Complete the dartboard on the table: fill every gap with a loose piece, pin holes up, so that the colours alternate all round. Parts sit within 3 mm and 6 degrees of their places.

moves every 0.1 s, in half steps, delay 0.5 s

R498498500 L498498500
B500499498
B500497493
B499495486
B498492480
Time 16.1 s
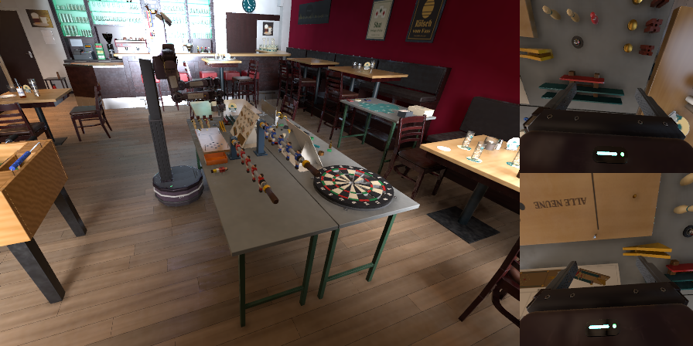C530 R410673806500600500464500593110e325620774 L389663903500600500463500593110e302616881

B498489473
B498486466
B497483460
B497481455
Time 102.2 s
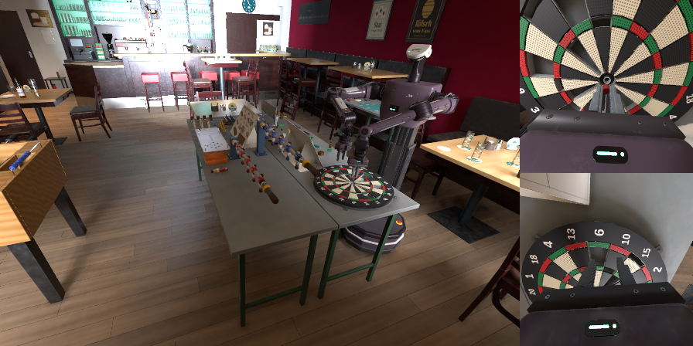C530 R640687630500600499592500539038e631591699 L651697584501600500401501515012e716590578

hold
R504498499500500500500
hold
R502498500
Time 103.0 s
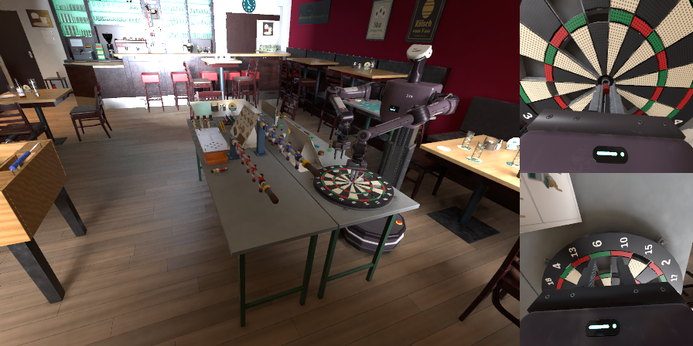C530 R639687632500600500597500525038e631591700 L651699584500600500401500515012e716591578

hold
hold
L504502499
L504508499
L506514501
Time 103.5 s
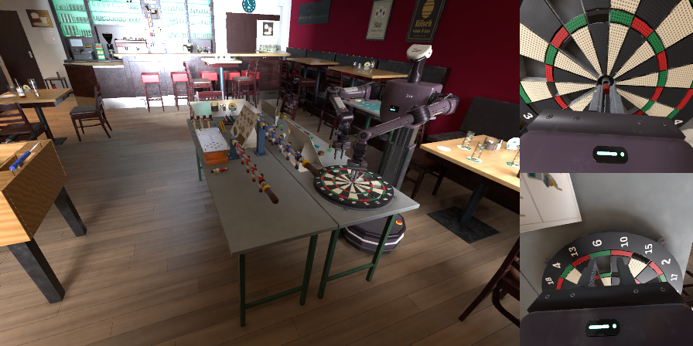C530 R639687632500600500597500525038e631591700 L651699584500600500401500515012e716591578

L504518501
L504518501
L504514501
L504508501
hold
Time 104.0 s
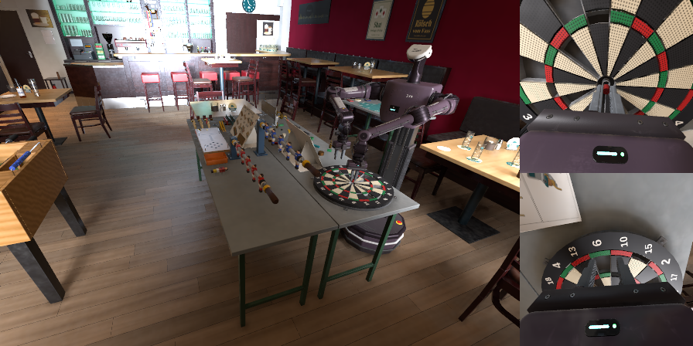C530 R639687632500600500597500525038e631591700 L652701584500600500401500515012e716592578

hold
hold
L502498500500500500511
hold
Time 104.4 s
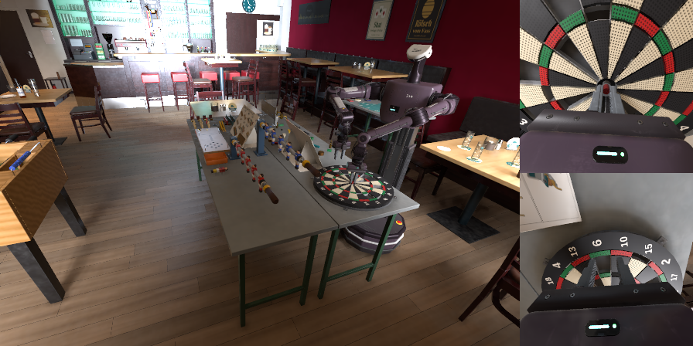C530 R639687632500600500597500525038e631591700 L652705584500600500401500515012e716595579

L504498501
hold
hold
L504498499
hold
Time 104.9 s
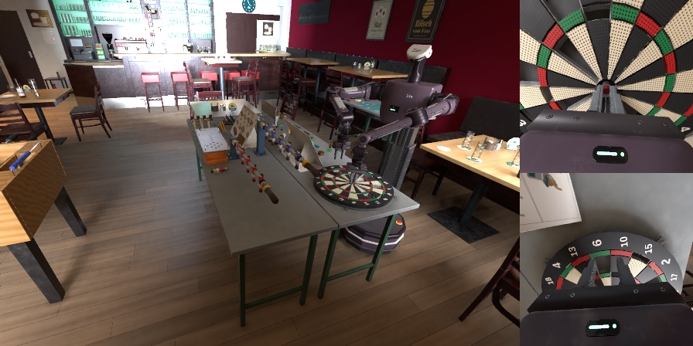C530 R639687632500600500597500525038e631591700 L652705584500600500401500515012e715595579

hold
hold
L504482501500500500539
R504498499 L505460505
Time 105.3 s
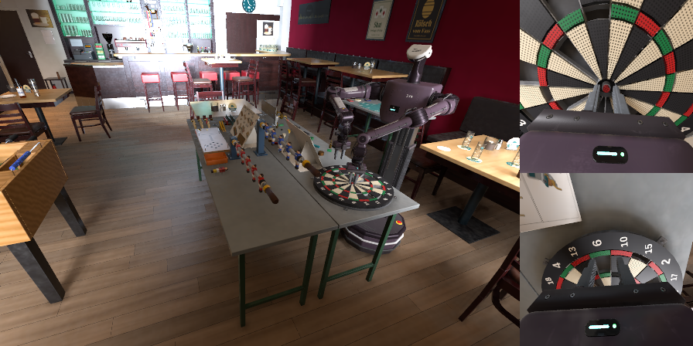C530 R639687632500600500597500525038e631591700 L652705584500600500401500515023e715595579

L512436521500504502500
L523422537500506502500
L525432541500506500500
L520454534500506500500
L512478521
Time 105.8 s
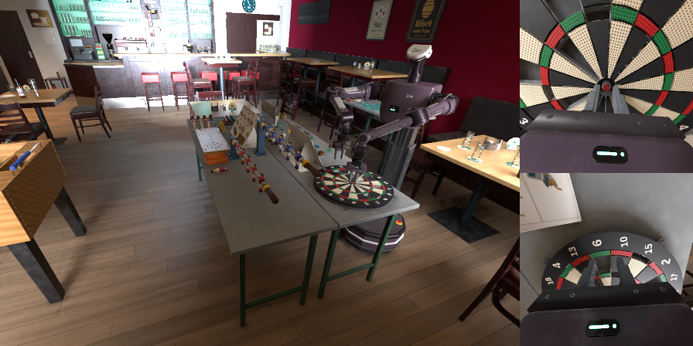C530 R639687632500600500597500525038e631591700 L652701584500600500401500515023e716592578

hold
hold
hold
hold
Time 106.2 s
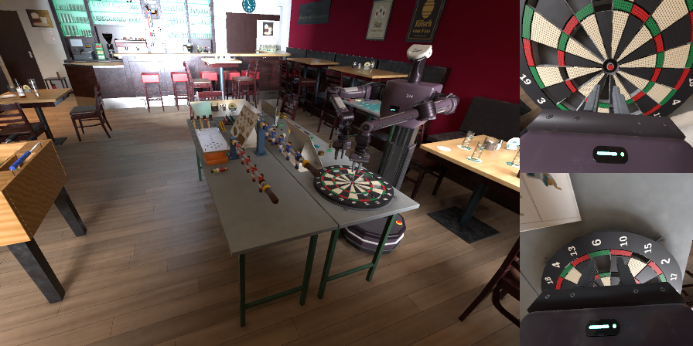C530 R639687632500600500597500525038e631591700 L656686593499600499402499520040e719582573

hold
hold
hold
L502500500
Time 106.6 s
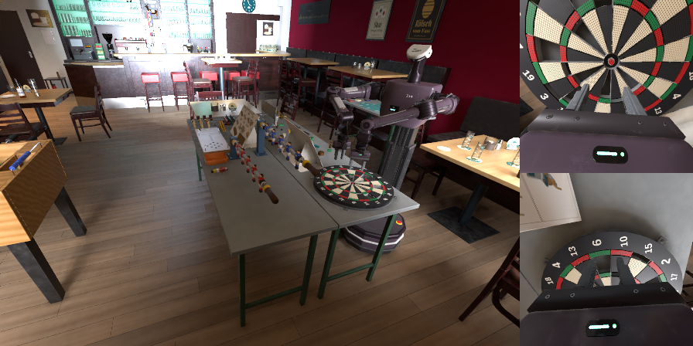C530 R639687631500600500597500525038e631591700 L656686593500600500402500520062e719582573

hold
L502498500
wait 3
B499497499
B498492497
B496486495
B495480493
B493474492
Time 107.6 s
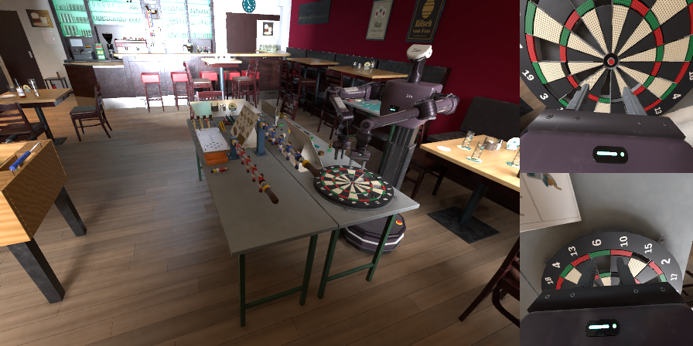C530 R639687632500600500597500525038e631591700 L656686593500600500402500520062e719582573

B492469490
B490464488
R502498502 B489460486
B488456485
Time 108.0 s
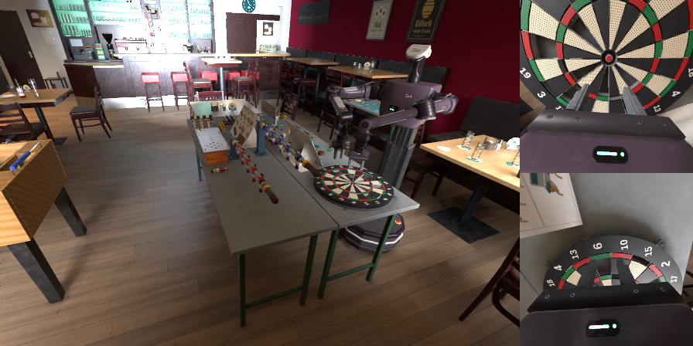C530 R637687636500600500597500524038e629591707 L653687598499600500402499521062e715582578

B487452484
B486448483
B485445481
B484443480
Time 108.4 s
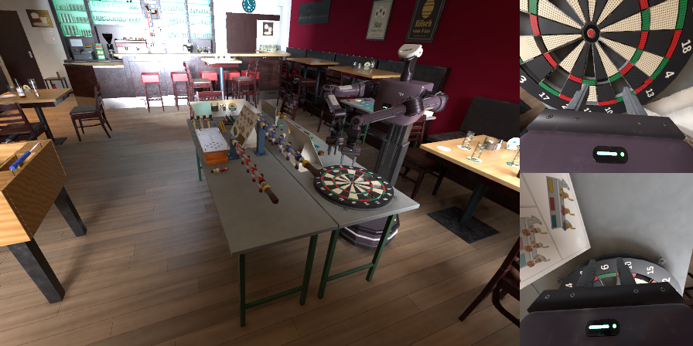C530 R630687654500600500598500521038e623591726 L644686615499600500403499524062e705582595

B483441480
B483439480
B483439480
B483439479
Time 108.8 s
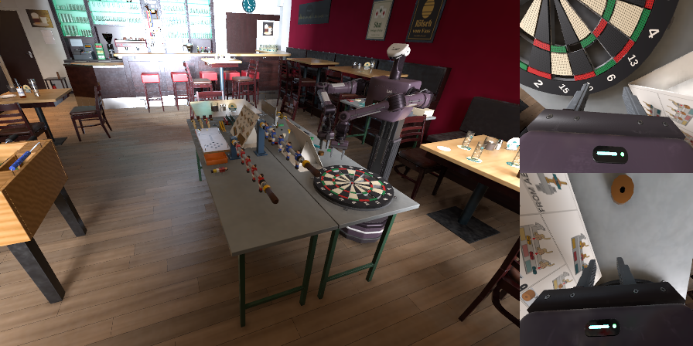C530 R618687685500600500599500515038e616591754 L630686645499600500405500530062e691582619

B483438479
B483439479
B483441480
B484442480
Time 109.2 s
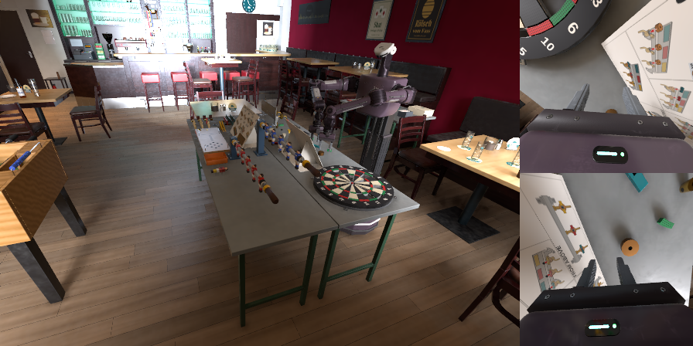C530 R609687715500600500600500510038e610591788 L619686674499600500406500535062e677582648

B485445482
B485448483
B486451483
B488455484
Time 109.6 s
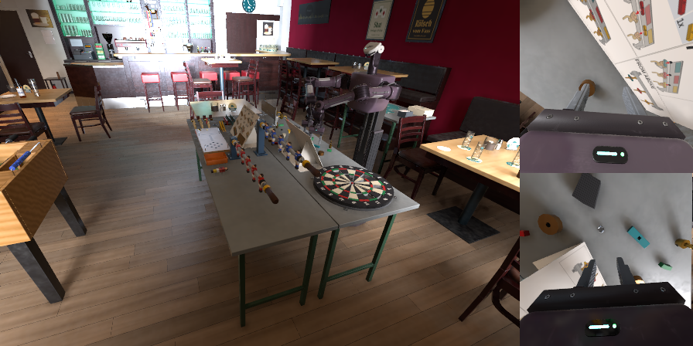C530 R600687750500600499600500503038e607591823 L608687709500600500409500541062e664582679

B489459486
B490463488
B491468490
B493474491
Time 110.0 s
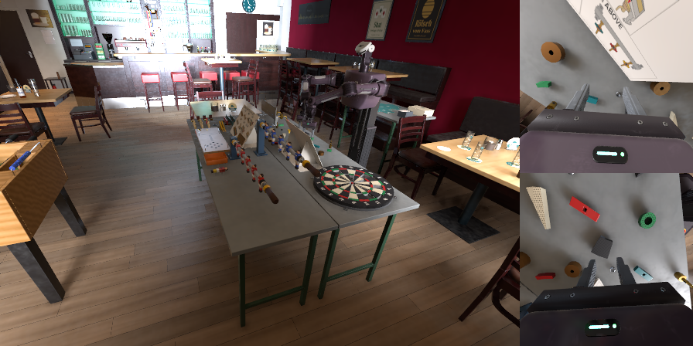C530 R594687781500600499600500498038e605591853 L600687740500600500411500546062e654582706

B495479493
B496484495
B497490497
hold
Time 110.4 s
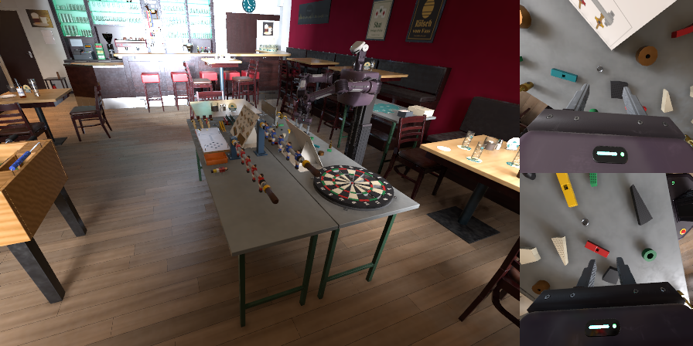C530 R591687805500600499600500493038e605591874 L595686763499600500413500550062e648582725

hold
hold
hold
hold
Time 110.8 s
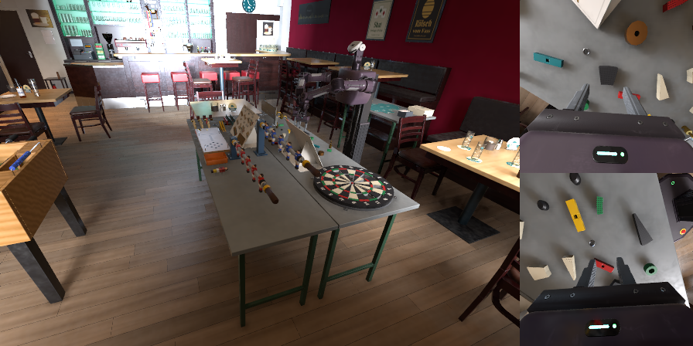C530 R590687816500600499600500491038e605591883 L593686774499600500414500551062e646582734

hold
hold
hold
hold
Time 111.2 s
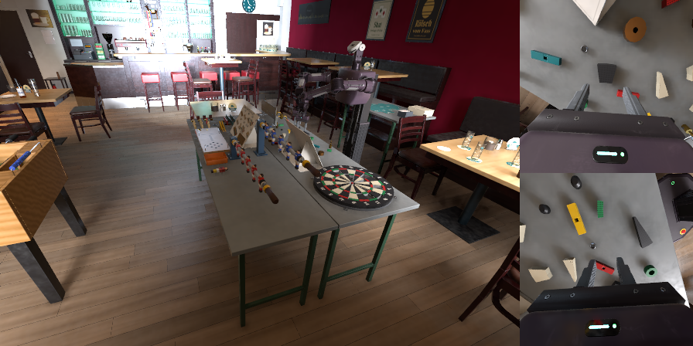C530 R590687816500600500600500491038e605591883 L593687774499600500414499551062e646582734

R482498490 L503502496
R455498481 L503508496
R425498469 L501520496
R402498459 L501530496500498498500
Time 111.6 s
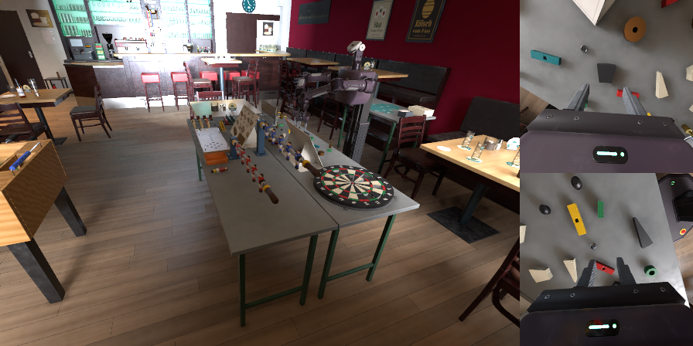C530 R590687816500600499600500491038e605591884 L593686775499600500414500551062e646582734

R397498455 L503528496
R408502460 L504520499
R442518474502500502500 L504510499
R474534489
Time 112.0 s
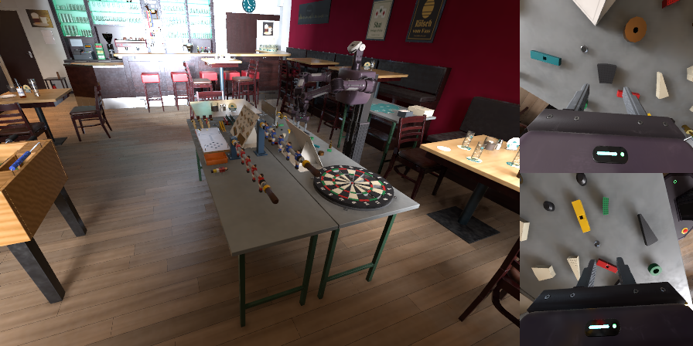C530 R583687814500600500600500491038e604591878 L593688774499600500414500552062e646583735

R494532497
R500520500
hold
hold
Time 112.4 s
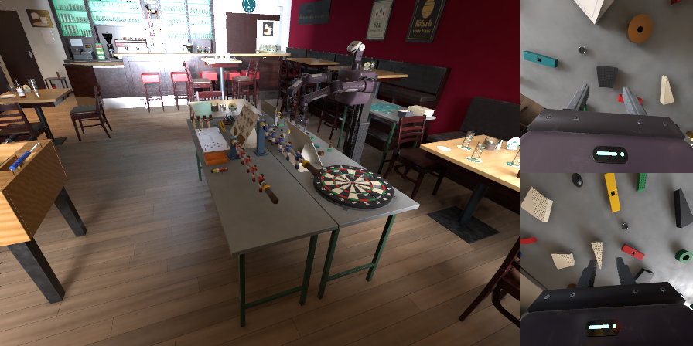C530 R562688805501600500600499491038e602593860 L593694774501600500414501551062e645587736

R502498498
hold
hold
hold
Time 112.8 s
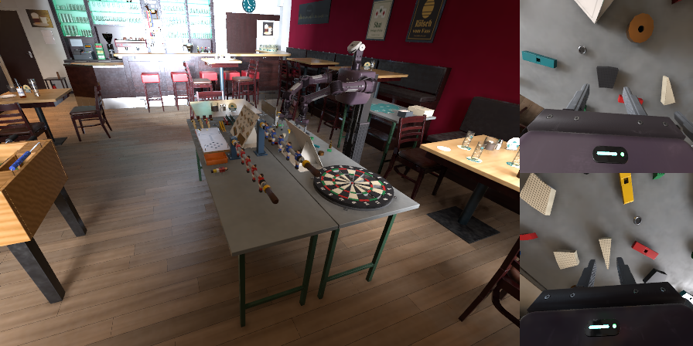C530 R559694804500600500600500491038e603596857 L593694774500600500414500551062e646587736

hold
R506498501
hold
hold
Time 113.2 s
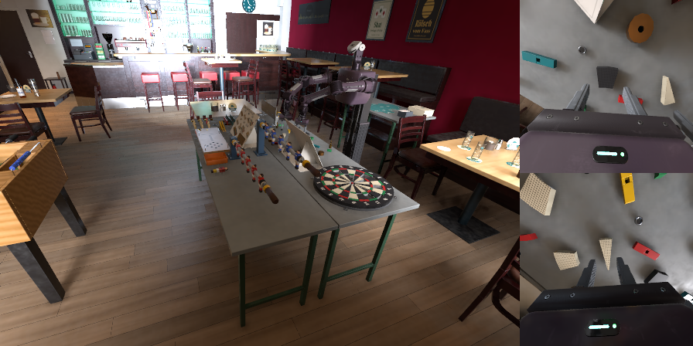C530 R559694804500600500600500491038e603596857 L593694774500600500414500551062e646587736

hold
R502524500 L502526500
R502550500e508524471 L502552500
R502562500 L502562498500500502500
R502558500 L502558498
R504544501 L504544499
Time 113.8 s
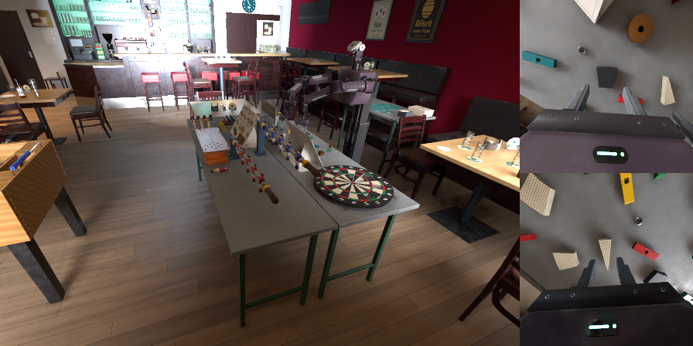C530 R560694804500600500600500491038e603596857 L593694774500600500414500551062e646587736

R504524501 L504526501
R504510501 L504510499
L504502499
hold
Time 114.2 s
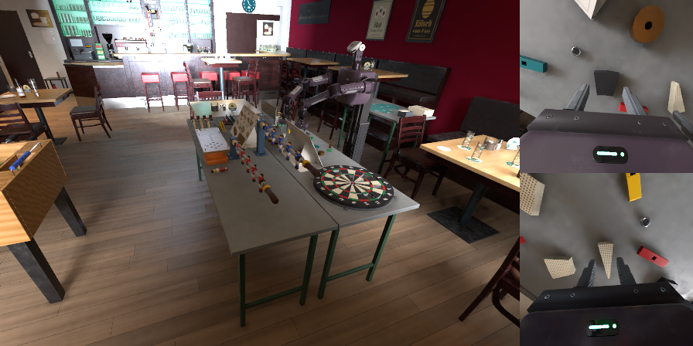C530 R559708804500600500600500491038e604602852 L593708774500600500414500551062e645595739

hold
R504496501500500500462 L502498500502500500460
L502498500502500500460
L502498498500500500460
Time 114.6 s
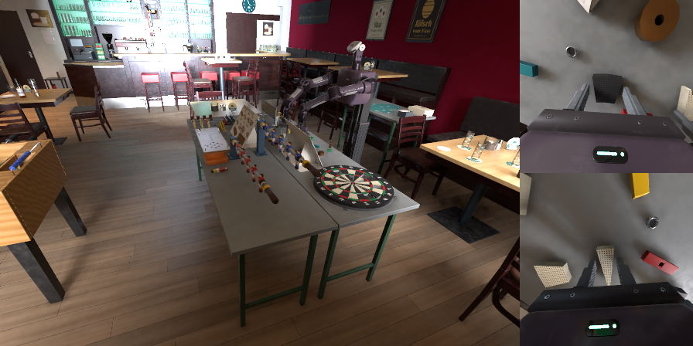C530 R559710804500600500600500491038e605605851 L593710774500600500414500551062e645598741

hold
R504498501 L504498499500500500460
L504498499500500500490
L502498498500500500490
L502498500500500500490
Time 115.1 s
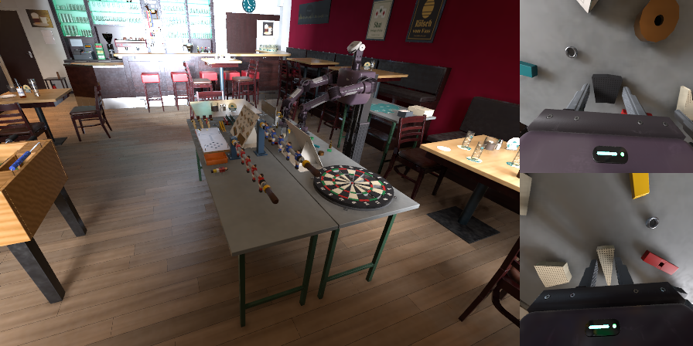C530 R559710804500600500600500491023e605605851 L593710774500600500414500551048e645598740

hold
hold
hold
hold
hold
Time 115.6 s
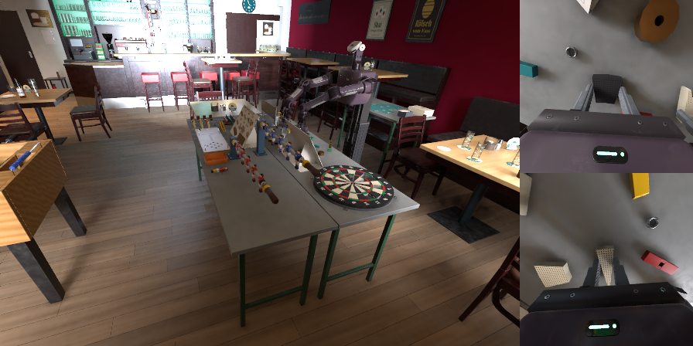C530 R559710804500600500600500491023e605605851 L593710774500600500414500551047e645598741

R504478499 L502478498
R504454499 L502454498
R504424503 L505426497
R508408500 L507410497500498500500e502442478
R518412489500508500500 L512412482500484500500e506446467
R536432474500518498500 L519432463500466500500e515462452
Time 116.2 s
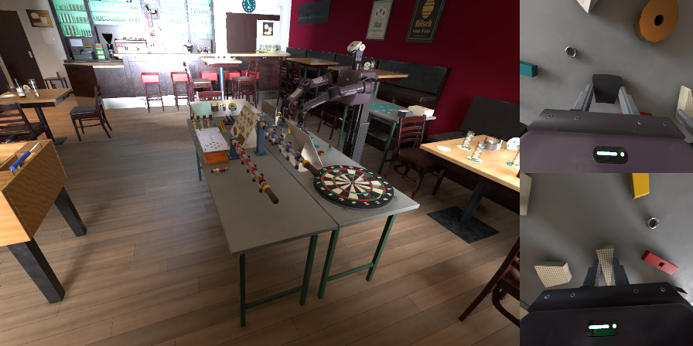C530 R559707804500600500600500491023e605604852 L592707774500600500414499551047e645597740

R560460453500532498500e500478488 L529462432500440498500
R582484434500542500500e499484471 L540488410500420498500
R592498426500546500500e502492458 L544498401502410500500
R594500427500550500500e506494450 L546500399500408500500
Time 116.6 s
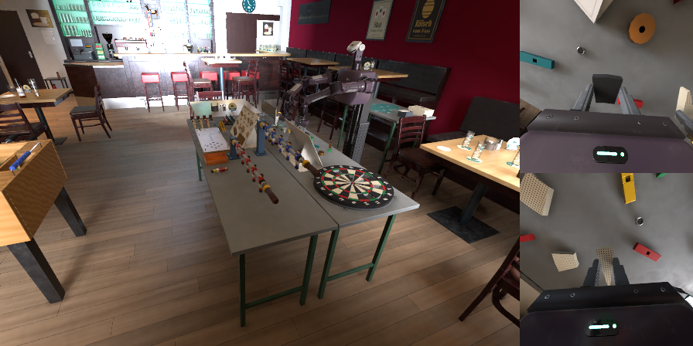C530 R561691803499600500599501489023e603594858 L594691773499600500411499546047e646585733

R591498430500550500500e508500447 L546500401500410498500
R586498435500546500500e511500443 L542500410500414498500
R569498450498538500500e509500453 L529498432500434500500
R547498466498526500500e508502469 L520498459500460500500
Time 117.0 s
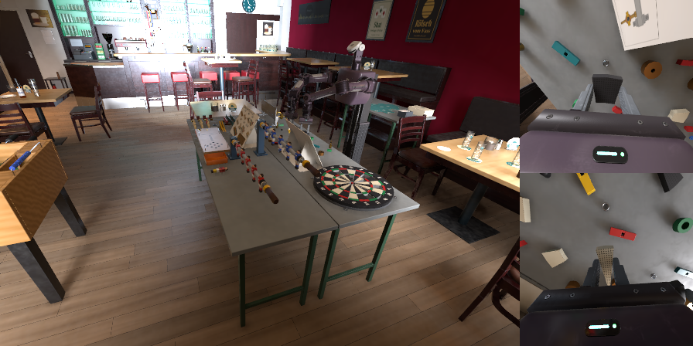C530 R576686790500600500592500461023e602590854 L601686755499600500400499492047e655584715

R523500486498512498500e505506483 L509498483500482500500
R506500499 L502500498498494500500
hold
hold
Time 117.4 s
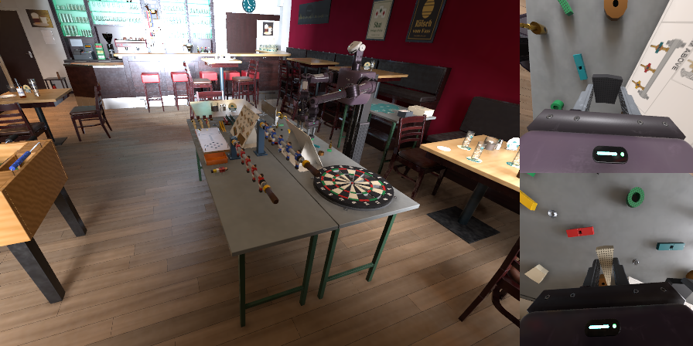C530 R595686775499600500572501431023e604589844 L610686734499600501425500433047e668587701

hold
hold
L502496502
L501496504
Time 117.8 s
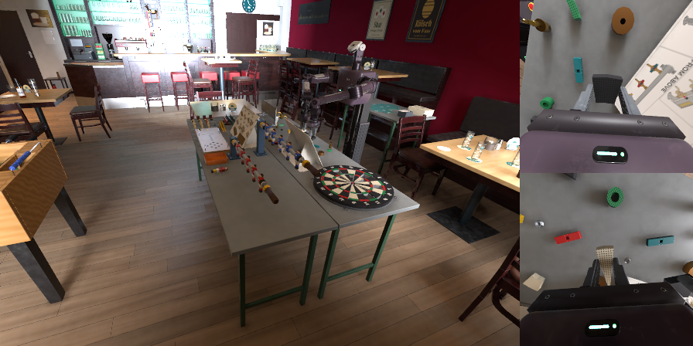C530 R597686774500600500570500429023e605590842 L610687733500600500429500429047e669587700

hold
hold
hold
hold
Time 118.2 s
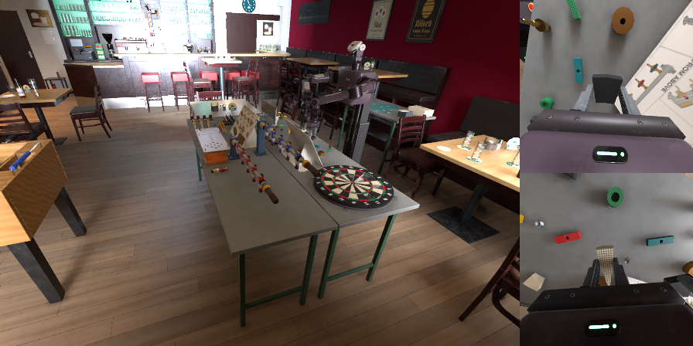C530 R597686774500600500570500429023e605590842 L610687733500600500429500430047e669587700

B501504502
B503510506
B505518511
L503500494502500500500 B506525516
B508532520
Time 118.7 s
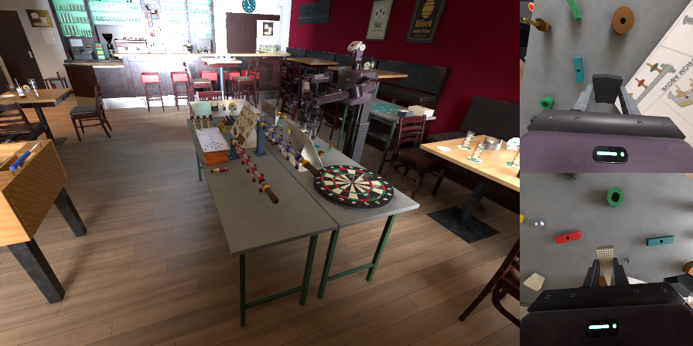C530 R597686774500600500570499429023e605590842 L610686733500600500429500430047e669587700

B509538524
B510543527
B511548530
B513552533
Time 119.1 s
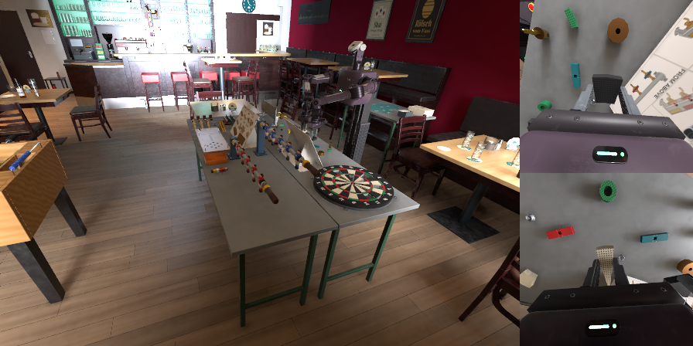C530 R599686764501600499572499431023e605590832 L613686723500600500431500428047e674587692

B514555535
L502500498 B514558537
B514561538
B514562539
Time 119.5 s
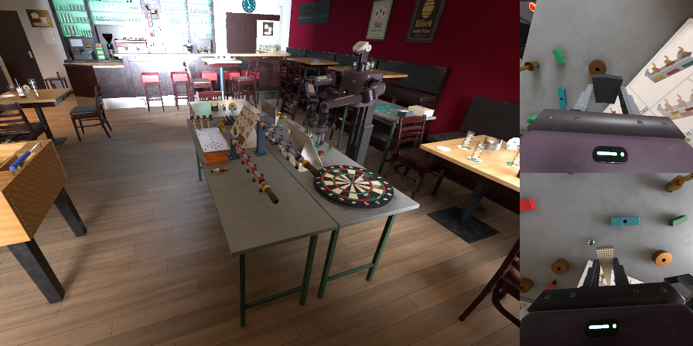C530 R607686735501600500578499437023e607590804 L624686696500600500437500422047e687587670

B514563540
B514562539
B514560538
B513558536
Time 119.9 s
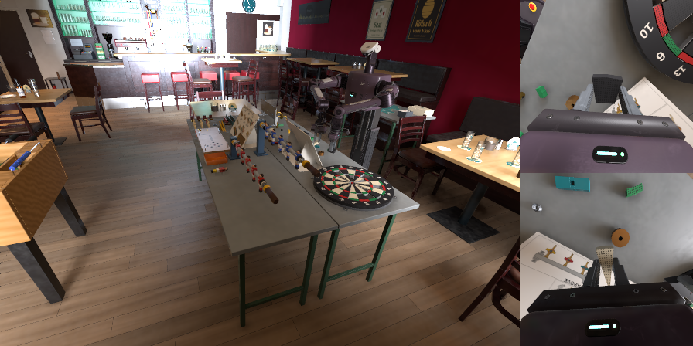C530 R620687697501600500584499446023e613590766 L642687660500600500446500416047e708587641

B513555535
B512551532
B511547530
B510542526
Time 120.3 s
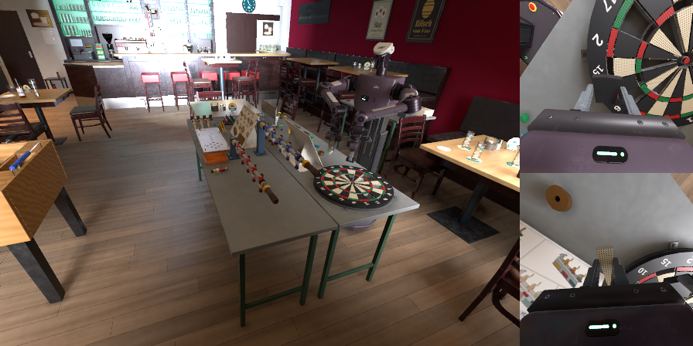C530 R640686659500600500590500457023e624590726 L667687625499600501457500410047e734587614

B509535522
B508529518
B506523515
B504516510
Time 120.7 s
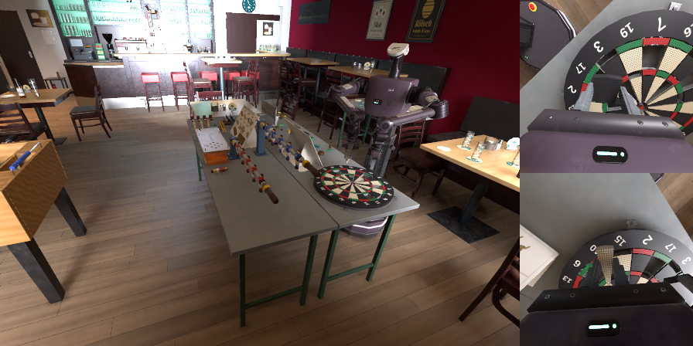C530 R660686629500600500594500466023e638590695 L690687598499600500466500406047e758587594

B502508505
hold
hold
hold
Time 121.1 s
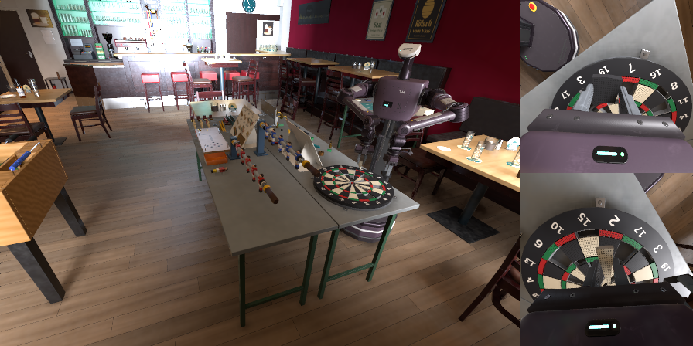C530 R673686612500600500596500472023e647590677 L705687583499600500472500404047e772587583

hold
hold
hold
hold
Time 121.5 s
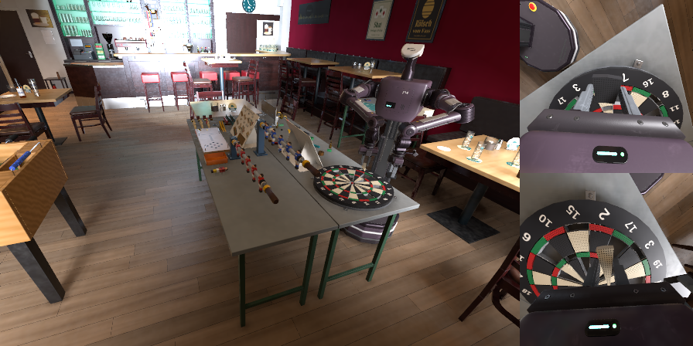C530 R675686610500600500596499473023e648590674 L707686581499600500473500404047e775587582

hold
hold
R478498496 L479498494
R454500485 L456500485
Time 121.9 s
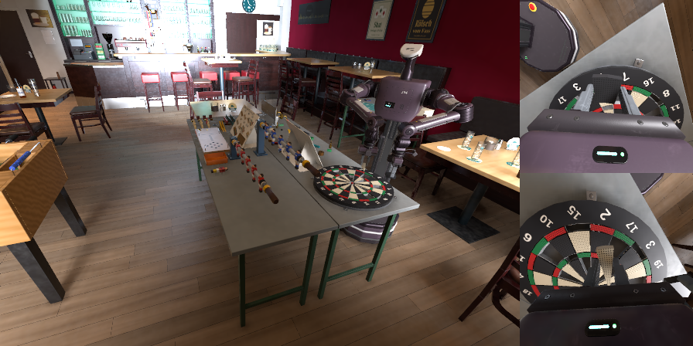C530 R675686610500600500596500473023e648590674 L707687581499600500473500404047e775587582

R428514474 L429514476
R414532469 L414530469
R433546479500502502500 L433544477498498500500
R467550490 L465548489
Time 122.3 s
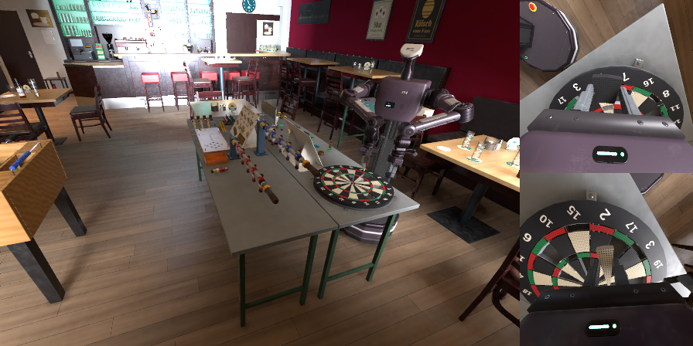C530 R674686610500600500596500473023e648590674 L705687580499600500473500404047e773587582

R492538498 L492538498
R502522502 L504524501
R503510505
L502502502
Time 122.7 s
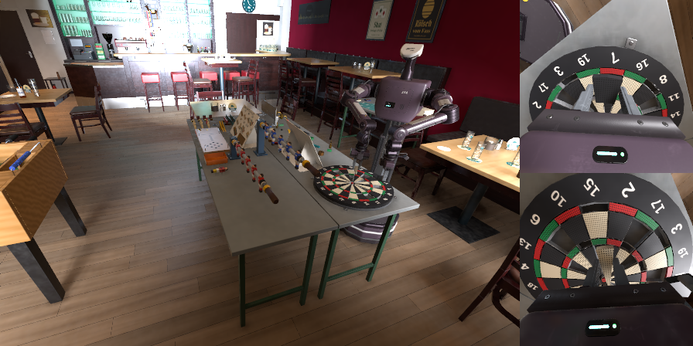C530 R657695603500600501596500472023e652594671 L689694574500600500474500404047e756592588

hold
hold
hold
hold
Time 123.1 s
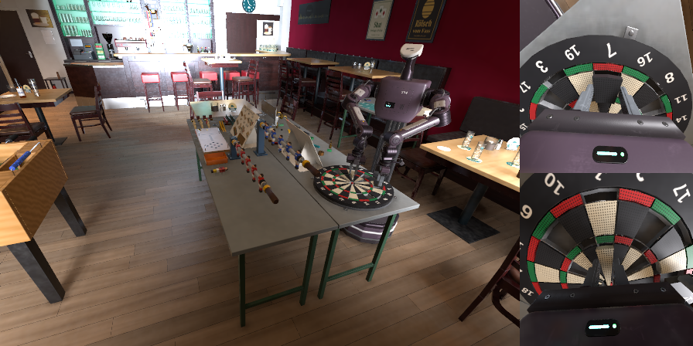C530 R657699603500600500596500472023e654597670 L689699574500600500474500404047e753596590

R503502505 L504502503
R504508503 L504508503
R502514502 L504514503
R502516502 L502518502
R501518504 L502518502
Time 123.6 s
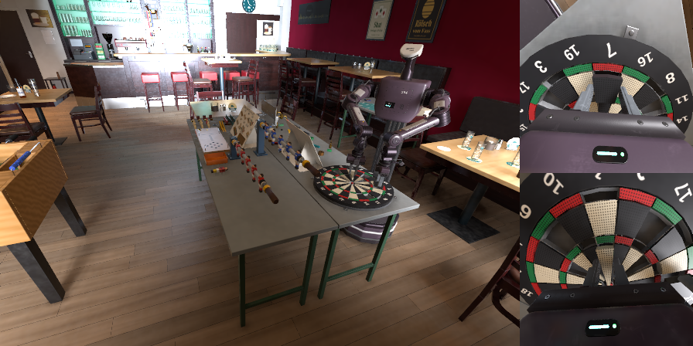C530 R657699603500600500596500472023e654597670 L688699574500600500474500404047e753596590

R501516504 L504514503
L504508503
hold
hold
